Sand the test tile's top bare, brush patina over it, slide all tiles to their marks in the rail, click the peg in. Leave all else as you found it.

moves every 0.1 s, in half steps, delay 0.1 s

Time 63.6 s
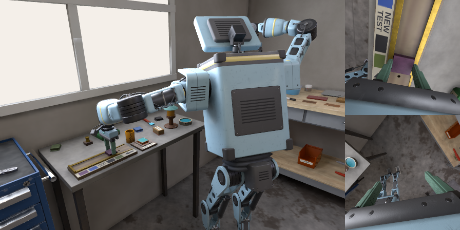C520 R634547626501600500597500526110e688498571 L417641499500600500429501571049e463563443

L428502428
L428502428e493504507
L429502429e492510509
L430502431e485510516
L439502437
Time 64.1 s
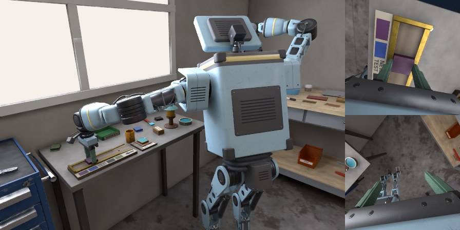C520 R634547626501600500597500526110e688498571 L398641480501600500429501571049e462565444

L448502447
L462502464500500503500
L477500477
L488500489
hold
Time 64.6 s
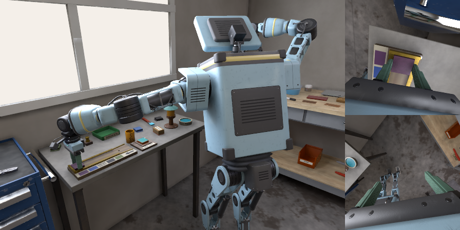C520 R634547626501600500597499526110e688498571 L388641469501600500429500571049e459566448

L495502497499500501500
hold
hold
L497500497499500501513
hold
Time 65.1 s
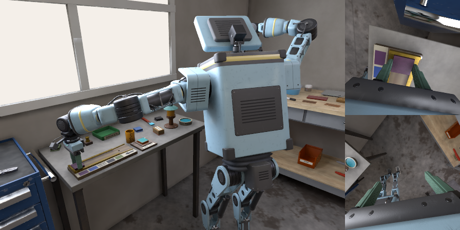C520 R634547626501600500597500526110e688498571 L388641469501600500429501571049e458566449

hold
L501498501
hold
hold
hold
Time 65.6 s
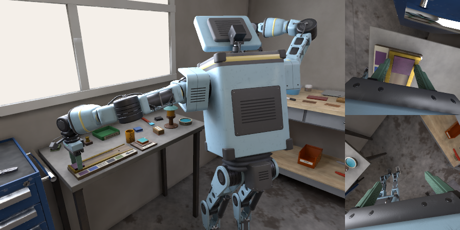C520 R634547626501600500597499526110e688498571 L388641469500600499429501571062e458565448

hold
L504478507501500501500
L510456520e512490487
L523452547501502501500e512488487
L535462576500504500506e503488495
L540466590500506500500e501486499
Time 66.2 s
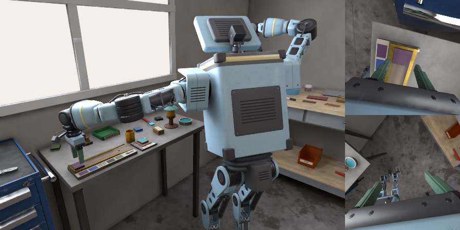C520 R634547626501600500597499526110e688498571 L390634474499600500429499571062e460564446

L543468593501506499500e494488505
L544470592500506497500e489492512
L544470595e485494516
L544478595500504500500e480496523
L543480596500506500500e476498530
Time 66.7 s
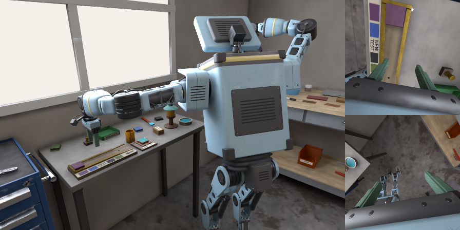C520 R634547626501600500597499526110e688498571 L401625499500600500433500574068e458561448

L545488596501506499500e472500535
L547490598501506499500e469500541
L545496596e466498549
L545500596500506500500e466500555
L545504596501506499500
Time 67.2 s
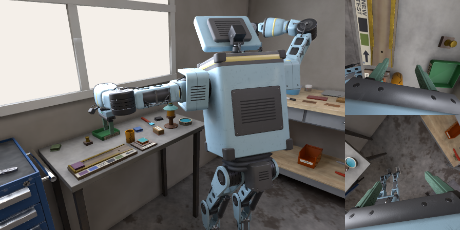C520 R634547626501600500597499526110e688498571 L413622525499600500437500577068e451560458

L544504597501506499500
L544508597
L545514596500506500500
L544518595500506500500
L544520595500506500500
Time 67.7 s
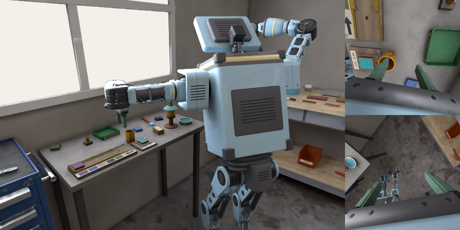C520 R634547626501600500597499526110e688498571 L424623548500600500440500580068e442560477

L544524595
L543526593501504499500
L541526592501506499500e492498587
L538528582e498500585
L525532555501502501500
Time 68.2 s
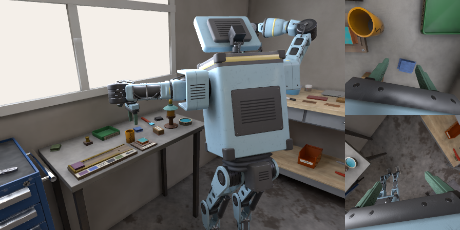C520 R633547626501600500597499526110e688498571 L437631576500600500445500583068e438561501

L514542525500502500500
L504528507
hold
hold
hold
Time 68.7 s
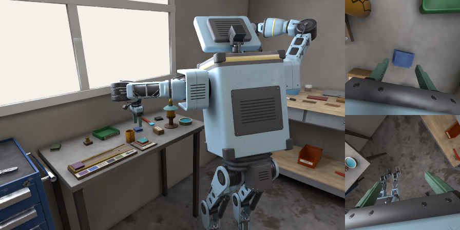C520 R633547626501600500597499526110e688498571 L441637584500600500446500584068e438563510

L497516500
L496532501500498500500
L496538501
L499532501
L500518500
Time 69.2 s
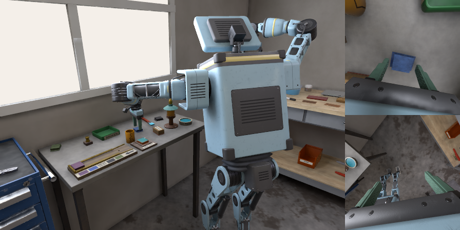C520 R633547626501600500597499526110e688498571 L440644584500600500445500583068e438564511

hold
hold
L501500501500500500469
hold
L500500500
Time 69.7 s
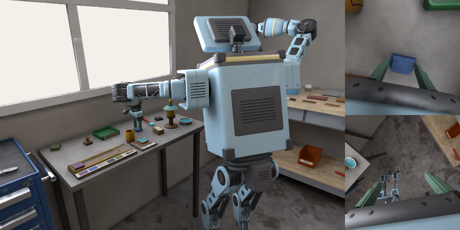C520 R634547626501600500597499526110e688498571 L440645584500600500445500584058e438565512

hold
hold
hold
L500474497
L499446493500498500500
L497422476500496500500
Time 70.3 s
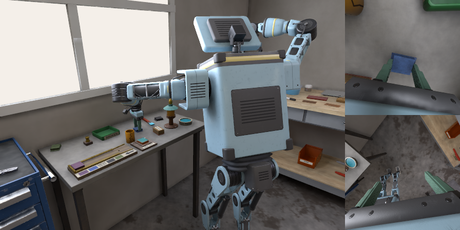C520 R633547626501600500597499526110e688498571 L440643584500600500445500584049e438564511

L495414456500494500500
L492418437500494500500
L489430421500492500500
L488456406500492500500
L488482396499492499500
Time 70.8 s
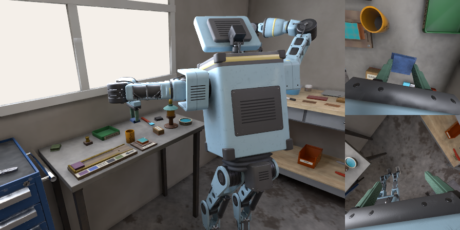C520 R634547626501600500597500526110e688498571 L439623571500600501440499580049e438560494

L486496392499492499500
L487498389500494500500e536506399
L487500389499494501500e544510396
L486504392500492500500
L486516394499492499500
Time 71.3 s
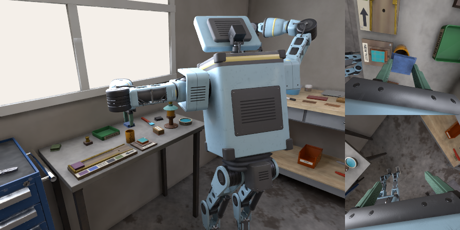C520 R633547626501600500597500526110e688498571 L435620542499600501435499576049e447561466

L489530400499492499500e554500422
L489554413499492501500e547504439
L490570431499494501500e535504458
L494566457500496500500e518502481
L497552479e506502495
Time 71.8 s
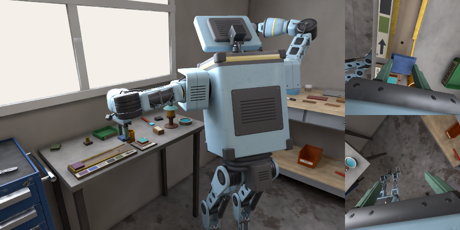C520 R634547626501600500597500526110e688498571 L432631517500600500430500572049e459561447

L499528493500498500500e500502500
L500508497
hold
hold
L495510497
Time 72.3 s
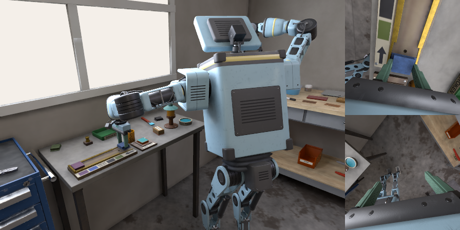C520 R634547626501600500597499526110e688498571 L432638514500600500429500571049e460562446

L488522489
L480518480
L475506474
L472500469
L465500464e510506491
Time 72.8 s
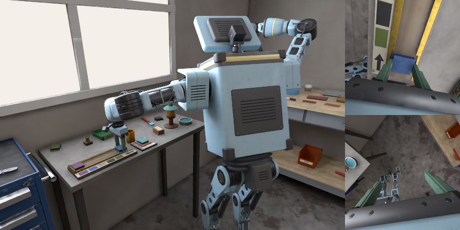C520 R634547626501600500597499526110e688498571 L428641511500600500429500571049e461561446

L453500453e512506489
L441500440e510502491
L435500432e507502493
L430500431e504504496
L430500431e499504501
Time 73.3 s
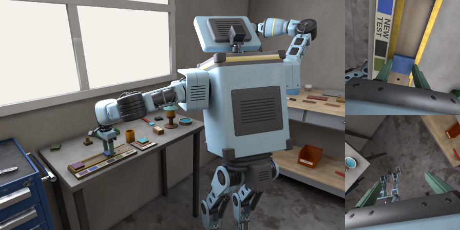C520 R634547626501600500597500526110e688498571 L415641497500600500429500570049e464562443

L432500432e494504505
L441502440e493506507
L452500452e490506509
L465500464e491504508
L477500477e497502505
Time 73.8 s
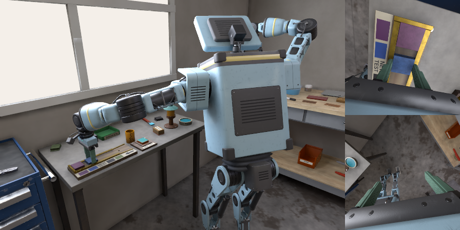C520 R634547626501600500597500526110e688498571 L400641481501600500429500571049e462563444

hold
hold
hold
L497500497
L497502497499500501513
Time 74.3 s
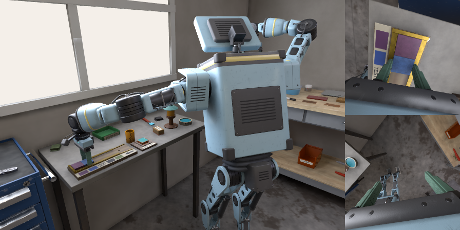C520 R634547626501600500597500526110e688498571 L396641477501600500429500571049e461564445

L497500497
L499498499
L500498503
hold
hold
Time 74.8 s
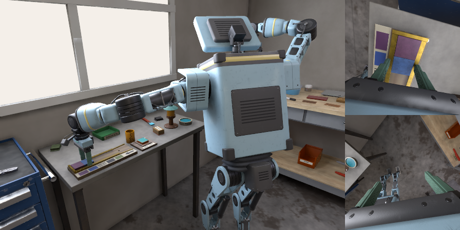C520 R633547626501600500597499526110e688498571 L396641477500600500429500571062e461564445

hold
hold
hold
L510478505
L525460510501500501500
L555466520e533486468
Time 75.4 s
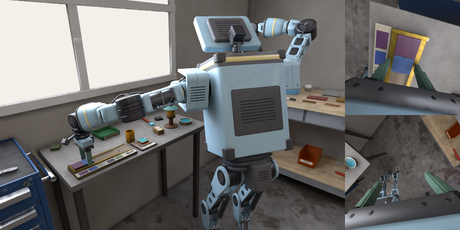C520 R633547626501600500597499526110e688498571 L396639478500600500429500571062e462563445

L582482532500500500506e540490464
L595492541e539490468
L597494545e533488474
L593492554e524490482
L590492559e512494492
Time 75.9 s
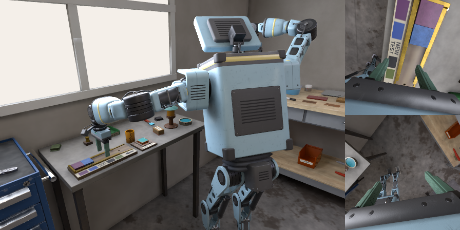C520 R634547626501600500597499526110e688498571 L417634487499600500429499571068e472559436

L584494564e500496500
L579492571e487500509
L573492577e472502522
L569494581e460506533
L562494587e448510547
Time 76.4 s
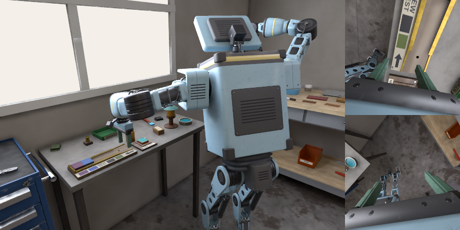C520 R634547626501600500597499526110e688498571 L439632505499600500429499571068e470558437

L556492590e438506560
L551494591e435510568
L545498586
L529514560
L515530529
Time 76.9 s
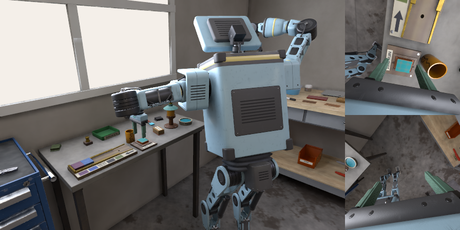C520 R634547626501600500597499526110e688498571 L454630529499600500429499571068e454560453

L505524509
hold
L500500500
L500500500499500499500
hold
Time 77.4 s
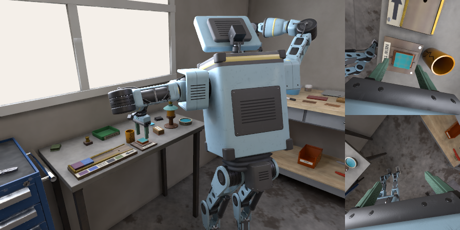C520 R634547626501600500597499526110e688498571 L456634533499600500429499571068e451560458

hold
L500516503
L500532503
L500538503
L499532501
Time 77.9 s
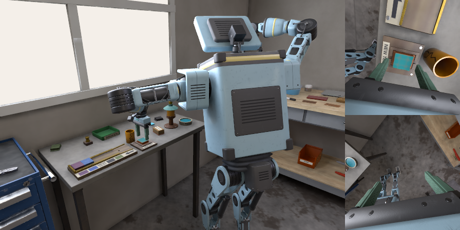C520 R634547626501600500597499526110e688498571 L456637533500600500429500571068e450560460

L499520501
hold
hold
L501500499501500499469
hold
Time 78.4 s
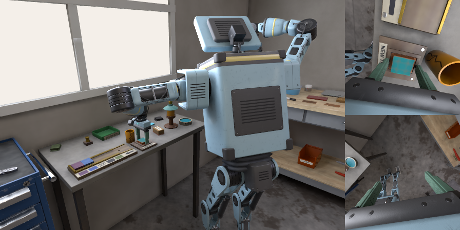C520 R634547626501600500597499526110e688498571 L456642533500600500429500571068e449560462

L500500500
hold
hold
hold
L499474499e508506488
L492450494e516506475
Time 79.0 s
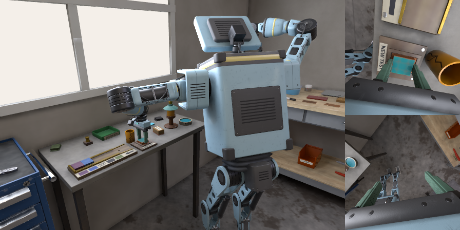C520 R634547626501600500597499526110e688498571 L456642533500600500429500571049e449560462

L474442480
L454446463
L435466448
L424492439499500501500e537502454
L423514440
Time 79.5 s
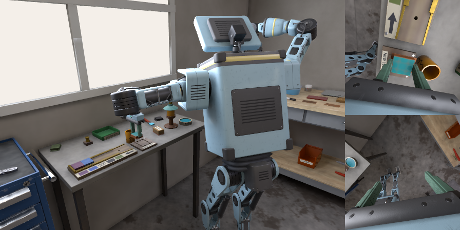C520 R634547626501600500597499526110e688498571 L447630526501600500429500571049e456560451

L432528448
L455538465
L480540483
L493524495
hold
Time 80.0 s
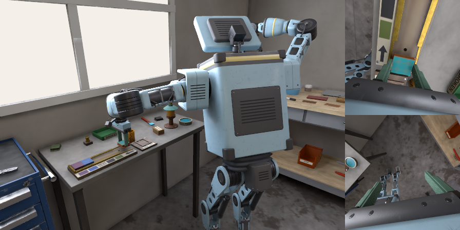C520 R633547626501600500597499526110e688498571 L432636515500600500429500571049e460560447

hold
L497514497501498501500e501508499
L491526492e501510499
L481518482
L475506474
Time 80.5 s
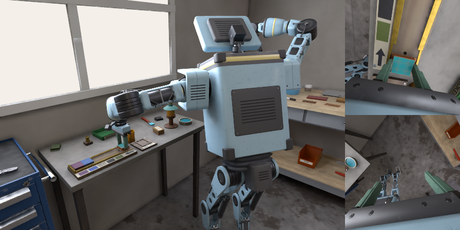C520 R634547626501600500597499526110e688498571 L431641513499600500429500570049e460561447

L471502470
L467502465
L453502453e512504487
L442502441e514506485
L435502432e509504492
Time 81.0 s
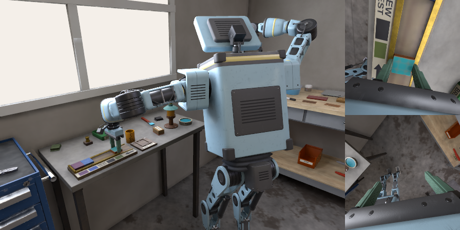C520 R634547626501600500597500526110e688498571 L422641505500600500429500570049e462560444

L433502431e506502495
L440502438e503504497
L449502449e499504501
L464502465
L479502479
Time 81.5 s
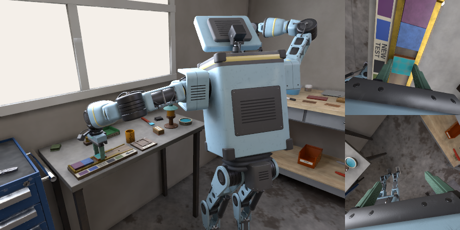C520 R634547626501600500597500526110e688498571 L406641488500600500429500570049e463561443

L489502491
L496502496
hold
hold
L499502499500498500513
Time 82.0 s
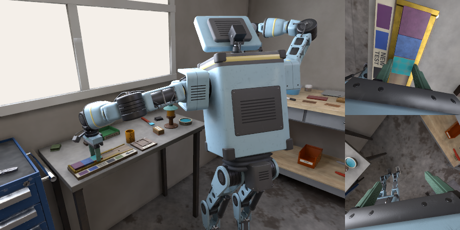C520 R634547627501600500597500526110e688498571 L404641486500600500429500571049e463561444

L499500499
hold
L501500501
hold
hold
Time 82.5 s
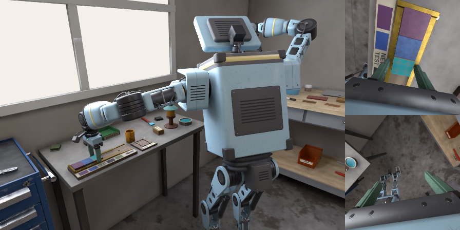C520 R633547626501600500597499526110e688498571 L404642485500600500429500570062e463561443

hold
hold
L504476507
L510456520500496500500
L524456548500488500500e499492501
L537468577500480500506e490498509
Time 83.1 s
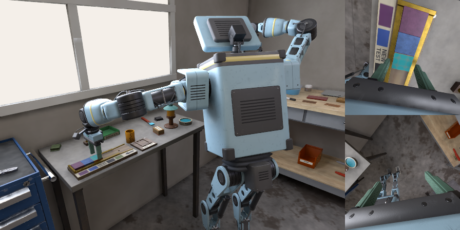C520 R633547626501600500597499526110e688498571 L405637487500600500428500569062e463560443

L543472593500478500500e480496520
L544474595500478500500e476496524
L544476595500476500500e471500531
L543472593500476500500e468500536
L546476593499476499500e463500546
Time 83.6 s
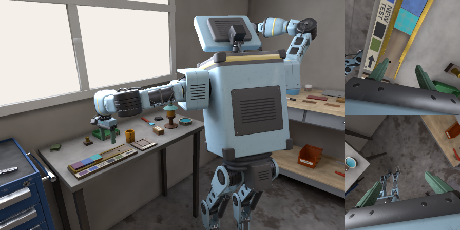C520 R633547626501600500597499526110e688498571 L414629508499600500417499555068e458559448

L544478595501476499500e463502552
L544482595501476499500e463502555
L545486596500476500500e461504561
L545488596500476500500
L545494596499478499500
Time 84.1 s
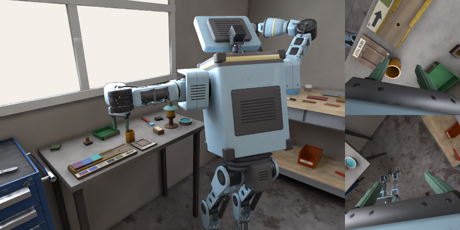C520 R634547626501600500597499526110e688498571 L428623536499600500406499533068e448559463

L545496596499478499500
L545498596500476500500
L545500596501476499500
L545500596501476499500
L545502596500476500500
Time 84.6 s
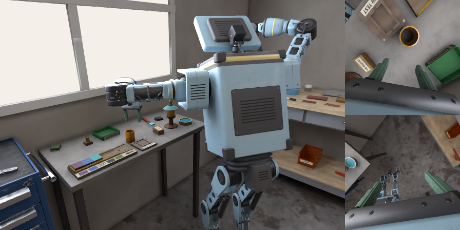C520 R634547626501600500597499526110e688498571 L440622563500600499401500512068e439560487

L547504598500476500500
L547508598500476500500
L545510596501478501500e507500601
L544512595501478501500e514498600
L545512596500476500500
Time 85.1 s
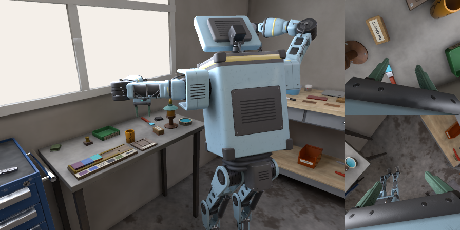C520 R633547626501600500597499526110e688498571 L451624586500600499400500492068e439561514

L545518596501476499500
L545520596501478499500
L544520595500478500500
L544518595501476501500
L544520592501478501500
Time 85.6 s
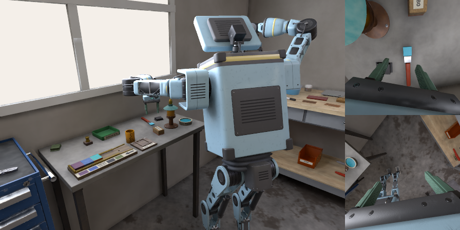C520 R633547626501600500597499526110e688498571 L464628615500600499405500469068e447563541

L540522585500480500500
L526530557500486500500
L511536528
L501528507503498500500
hold
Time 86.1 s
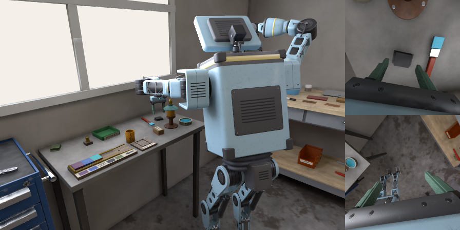C520 R634547627501600500597499526110e688498571 L473636633500600499411499455068e460568559

hold
hold
L499518501
L494534502500498500500
L496540501
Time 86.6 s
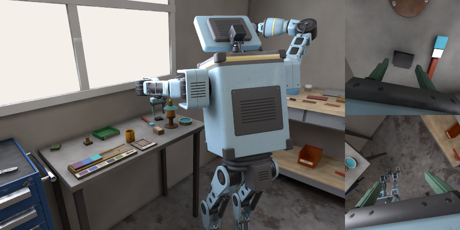C520 R634547626501600500597499526110e688498571 L473637633500600500411500455068e460569559

L499534501
L500522500
hold
hold
L500500500500500500469
